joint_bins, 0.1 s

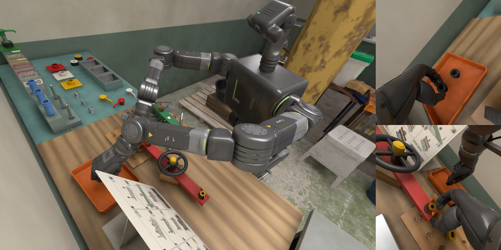R joints 99 31 -94 93 -105 52 -155, 574 -37 43, 0 0 -100, 74 67 0, 31, tips 15 23 124, 24 70 125, 6 69 125, -10 40 66, -22 39 60. L joints 108 13 -110 62 75 -55 58, 702 62 55, 0 0 -100, -100 2 0, 21, tips 16 -28 124, 23 -66 126, 7 -63 123, -10 -43 56, -22 -42 51. Torso joints 190. Base. Camera 675 440 605, -41 -62 -67, -88 45 13

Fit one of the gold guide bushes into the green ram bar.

128 128 128 128 128 128 128 64 128 129 128 128 127 128 128 127 128 128 128 128 128 128 128 127 128 127 128 125 129 131 15 128 129 128 128 128 128 128 128 128 128 128 128 128 128 128 128 128 128 128
